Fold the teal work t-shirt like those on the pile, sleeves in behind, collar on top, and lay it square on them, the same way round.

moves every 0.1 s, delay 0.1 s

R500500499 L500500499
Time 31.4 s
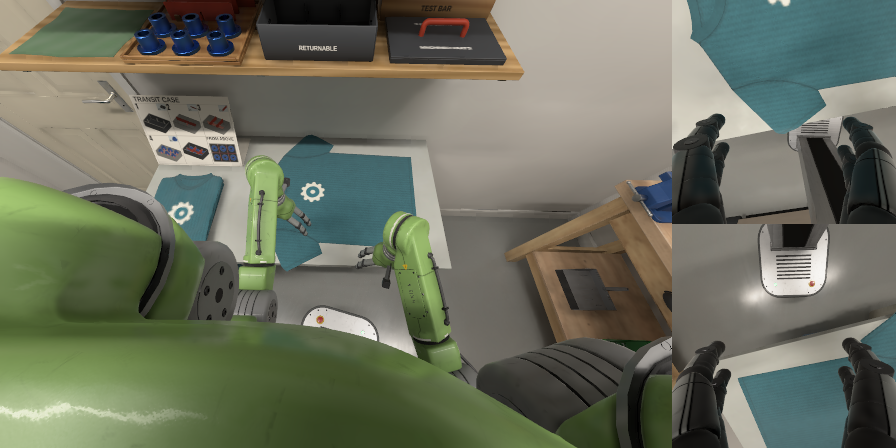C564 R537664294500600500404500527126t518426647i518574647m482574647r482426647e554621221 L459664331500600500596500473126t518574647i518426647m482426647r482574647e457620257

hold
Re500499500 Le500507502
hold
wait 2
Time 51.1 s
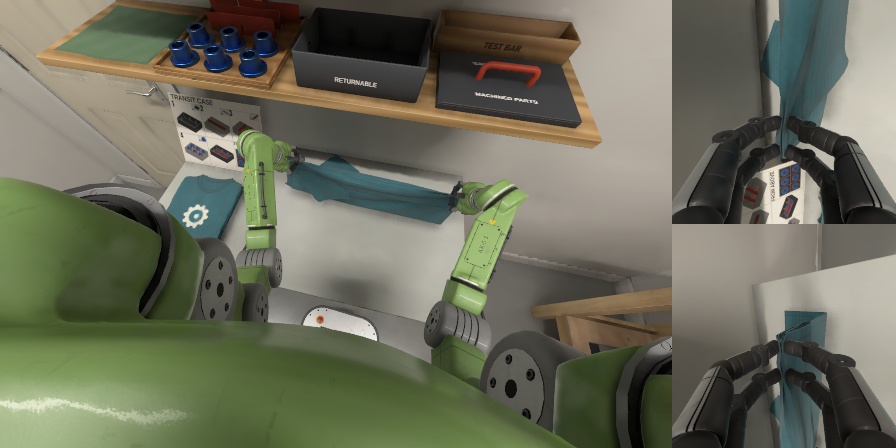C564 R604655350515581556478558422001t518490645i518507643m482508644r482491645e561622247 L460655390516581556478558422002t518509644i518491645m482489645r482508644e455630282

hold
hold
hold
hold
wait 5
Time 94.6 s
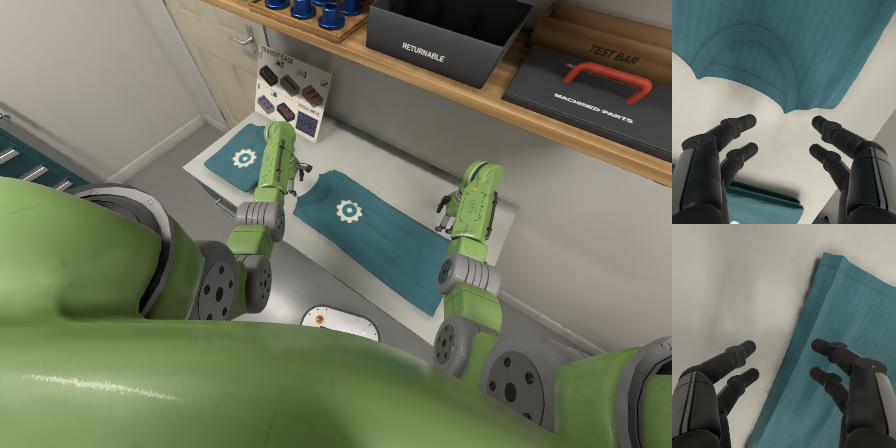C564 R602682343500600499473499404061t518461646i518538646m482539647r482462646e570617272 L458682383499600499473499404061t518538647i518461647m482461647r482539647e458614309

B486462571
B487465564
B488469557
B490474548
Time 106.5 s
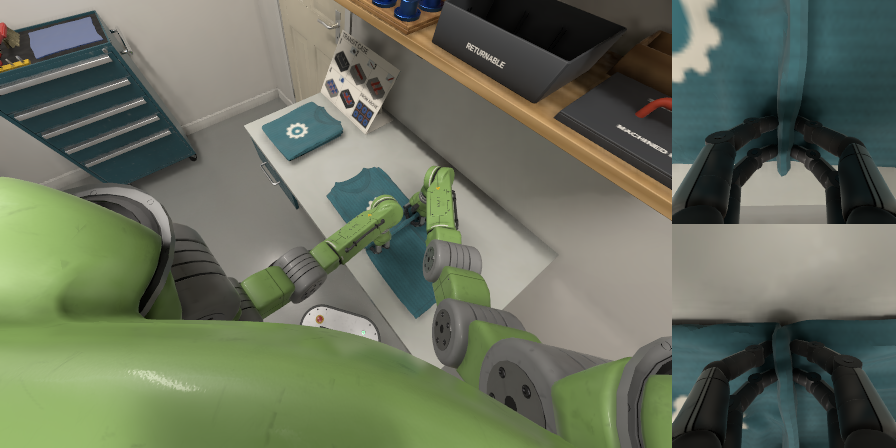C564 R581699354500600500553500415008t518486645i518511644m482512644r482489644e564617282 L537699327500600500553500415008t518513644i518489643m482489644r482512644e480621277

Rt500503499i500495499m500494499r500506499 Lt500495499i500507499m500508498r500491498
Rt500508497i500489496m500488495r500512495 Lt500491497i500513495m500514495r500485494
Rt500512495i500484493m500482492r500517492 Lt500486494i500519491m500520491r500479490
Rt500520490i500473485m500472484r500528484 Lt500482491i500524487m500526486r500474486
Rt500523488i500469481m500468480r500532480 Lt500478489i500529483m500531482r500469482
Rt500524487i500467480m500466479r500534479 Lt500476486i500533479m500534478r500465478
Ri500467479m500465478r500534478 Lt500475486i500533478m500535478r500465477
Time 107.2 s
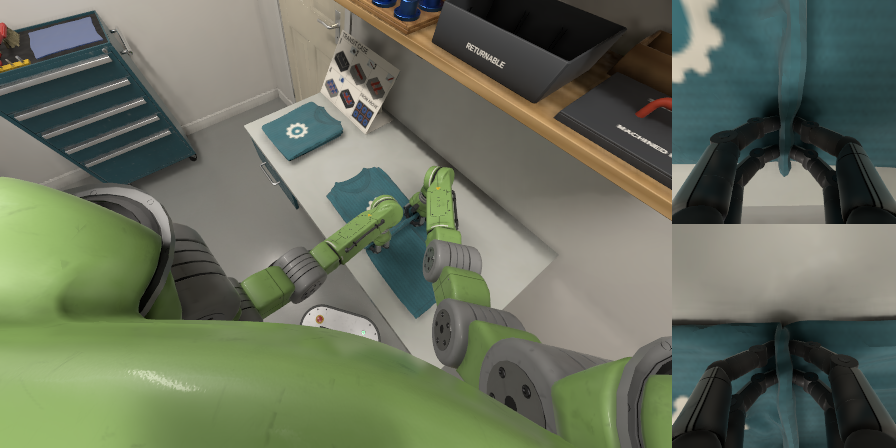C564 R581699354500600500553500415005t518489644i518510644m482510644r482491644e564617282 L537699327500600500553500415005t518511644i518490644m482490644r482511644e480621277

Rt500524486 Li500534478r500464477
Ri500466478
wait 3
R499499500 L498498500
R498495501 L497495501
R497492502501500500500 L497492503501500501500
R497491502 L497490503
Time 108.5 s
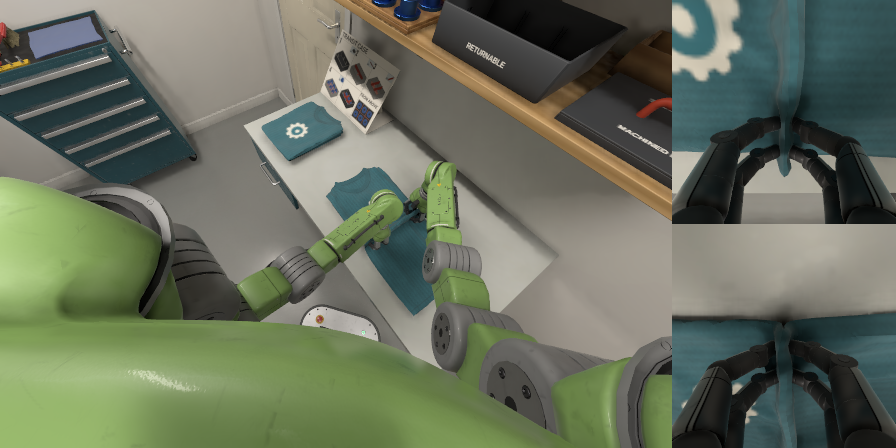C564 R579694356499600502553502415004t518489644i518510644m482510644r482491644e563616280 L535694328499600502553502415005t518511644i518490644m482490644r482511644e479619276

R496487505502501501500 L495488506502501501500
R495487505r500534478 L495488506502501501500
R494487506502500501500 L494488507502501502500
R493487507503501501500 L492487508502501502500
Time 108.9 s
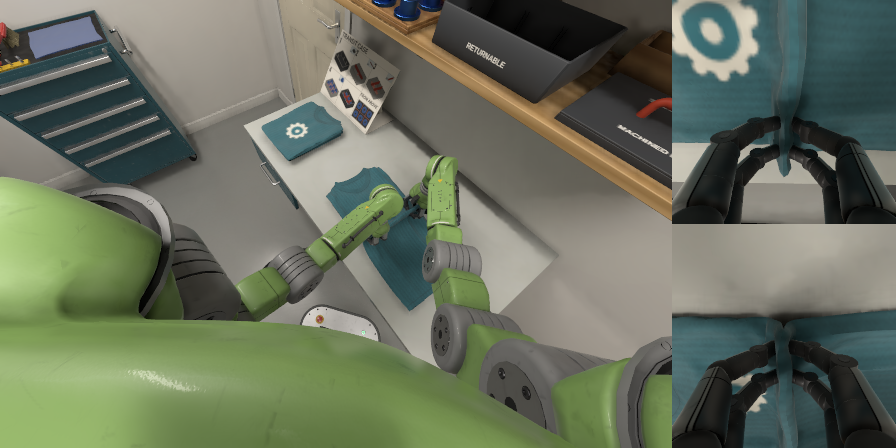C564 R577689358497600504552505415004t518489644i518510644m482510644r482491644e562615281 L533689331498600504552505415005t518511644i518490644m482490644r482510644e478618276

R493487507503501502500 L492487509503501502500m500535477
R492486507502501502500 L491487510503501502500
R492486508503502502500 L490487511503501502500
R492486509504502502500 L490486511504501502500
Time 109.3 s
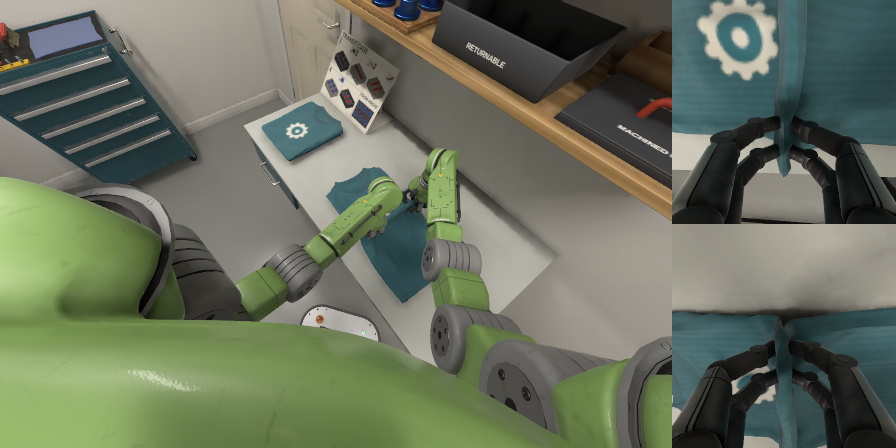C564 R574682363495599509550510414004t518489644i518509644m482510644r482491644e562614281 L529682337495599509550510414005t518511644i518490644m482490644r482510644e477617277

R492485509504502502500 L490485511504502502500
R492485508504502502500 L490485511504502502500
R491484507504502503500 L490484511504502503500
R491483507504502503500 L490483511505502503500
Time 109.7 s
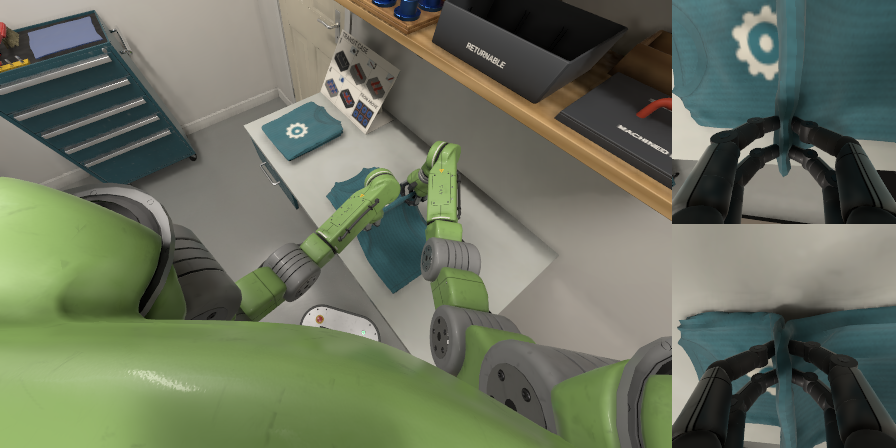C564 R571677366492599514547516413004t518489644i518509643m482510644r482491644e561614281 L526677341492599514548516414005t518511644i518490644m482490644r482510644e477616277

R492482506505502502500i500467479 L491482511505503503500
R493482505505503502500e499499498 L491482510505503503500m500536477e499502500
R493481505506504503500e499498495 L490481510506504503500
R493480504506504504500e499499494 L489481510507504503500i500535477
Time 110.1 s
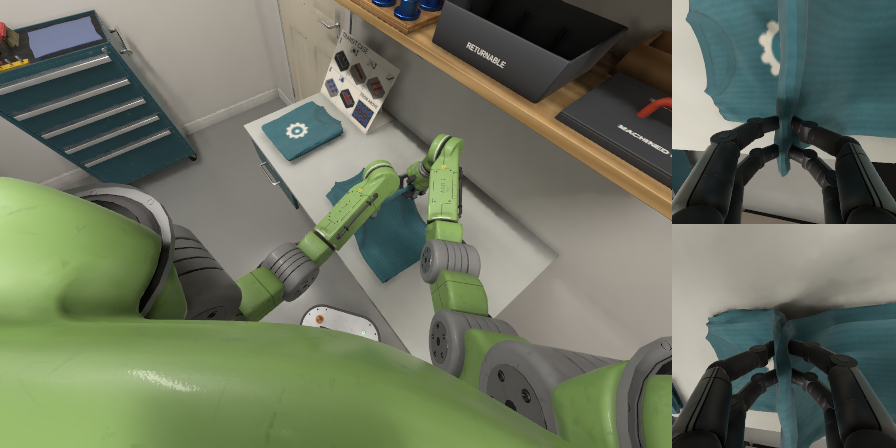C564 R567668370489597523542525413004t518489644i518509643m482510644r482490644e560613279 L521668347489597523542525413005t519510644i518490644m482489645r482510644e476615276

R493479504507504503500e499502493 L489480511507504504500
R493480503507505503500e498504492 L489480511507505504500
R493480502508505504500e498504491 L490479511508505503500
R493479502508505504500r500535477e498505490 L490479510508505503500
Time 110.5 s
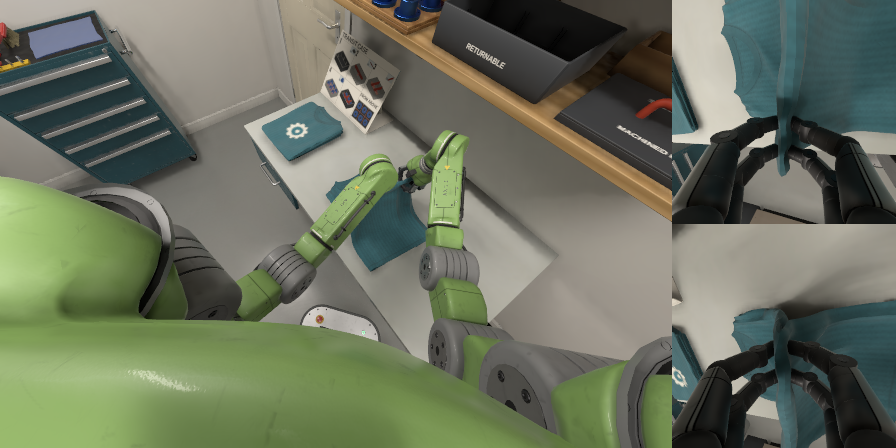C564 R565661372487594532536535413004t518488644i518509643m482509644r482490644e560614277 L517661352486594532536535413005t519510644i518489645m482489645r482510644e475615276

R493478501508506503500e498506491 L489479510508506504500m500537476
R493478500508506503500 L489479510509507504500
R494479500508506503500 L490479510509507503500
R494479499508506502500t501525486 L491478510509506502500i500536476
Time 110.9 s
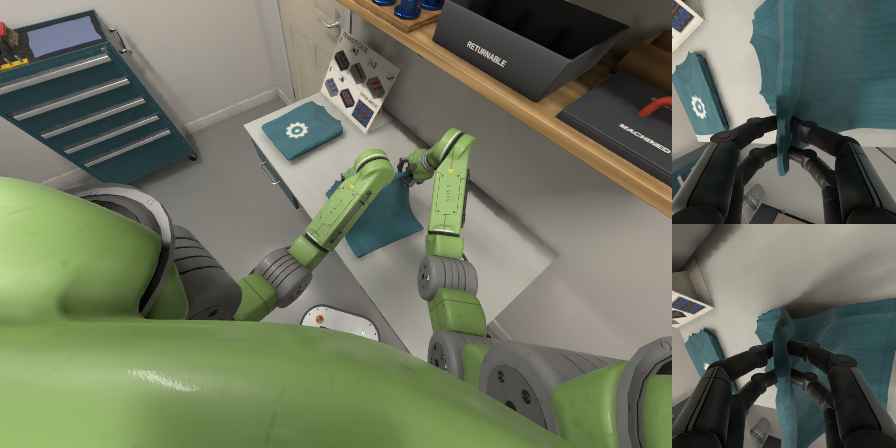C564 R562650373486588546525548416004t518488645i518508643m482509644r482490644e558617271 L512650358486588546525548416005t519510644i518489645m482489645r482509644e472616273

R493479498508506502500 L491479510508506502500
R494479498509507502500 L491479509508506502500
R494479498509507502500 L492479508509507503500
R495480497508506502500 L493479508509507502500
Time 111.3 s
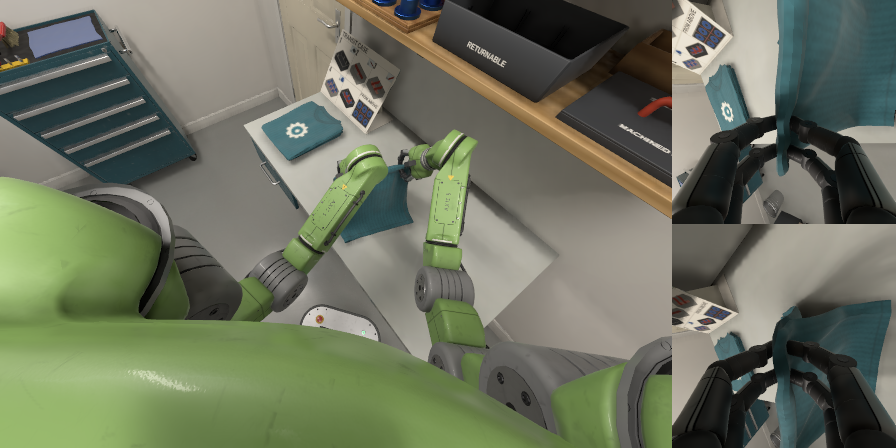C564 R559641373489581558516559421004t518488645i518508643m482509644r482490644e556619266 L509641363488581558516559421004t519509644i518489645m482488645r482509644e469617271

R495479496508506502500t501526485 L493480508508507502500
R495479496508507501500 L493480508508507501500
R495480496507507501500 L493480508508507501500m500538475
R494481496507507501500 L493481507508507501500
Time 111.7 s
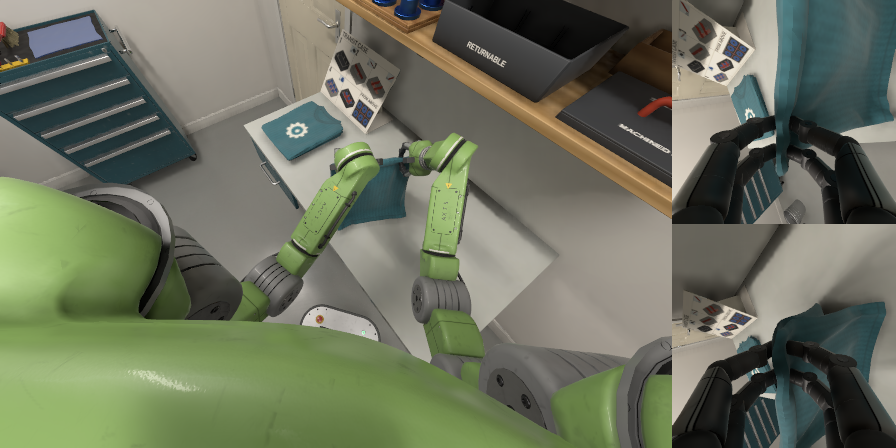C564 R557632372493573568507568427004t518488645i518508643m482509644r482490644e555621261 L506632367494573568507568427004t519509643i518489645m482488645r482509644e467618269

R494481496508507501500 L494481507508507501500
R495481495508507500500 L494481507508507500500
R496482495507508500500 L495482507507507500500
R495483495507507500500 L495482507507507500500
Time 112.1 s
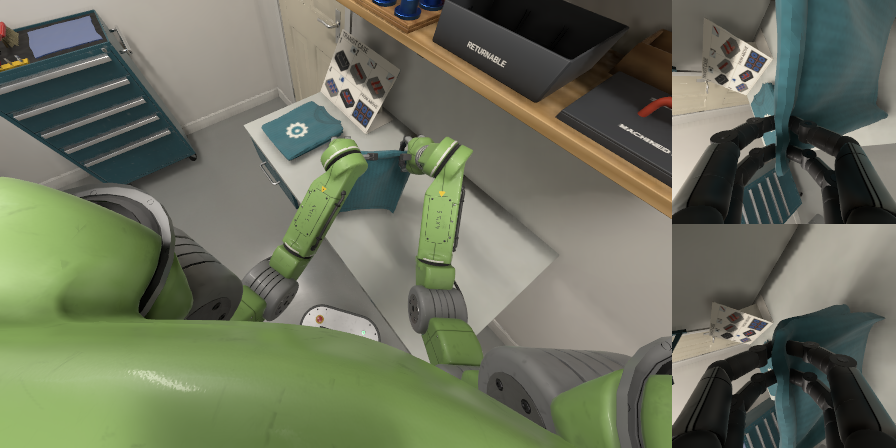C564 R556625371500566575501575434003t518488645i518507642m482509644r482490644e553622258 L504625371500566575500575434004t519509643i518489645m482488646r482509643e465619268

R495484495507507500500 L496483507507507500500
R495483495506507500500 L496484506507506500500
R495484494506506500500 L496484505506506500500
R495485494506506499500 L496484505506506499500
